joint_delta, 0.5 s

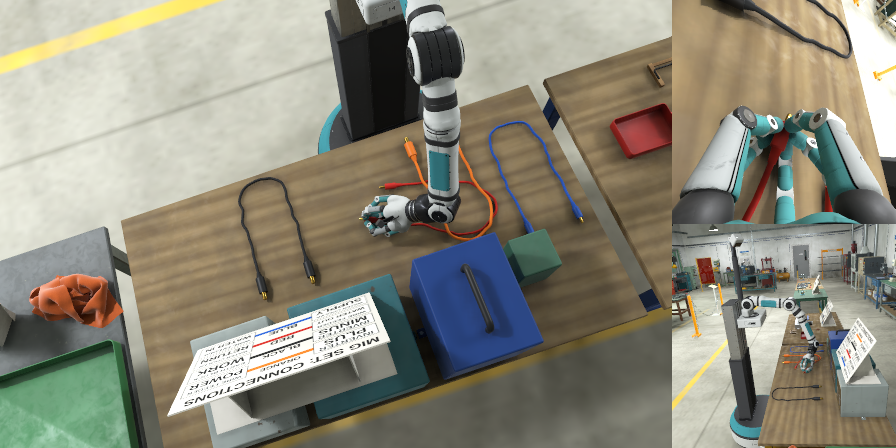R joints 8 86 72 124 -60 85, 508 -244 25, -36 -68 -64, -75 62 -24, 14, tips 0 -15 142, 14 -5 142, 8 10 142, -8 14 143, -16 -8 143. Torso joints 916. Base. Camera 1017 -365 1490, -34 2 -94, 33 94 -10

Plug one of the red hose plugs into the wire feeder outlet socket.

R500487514500501501486t500501499i495502498m498497498r502493497l507505496 B500500500
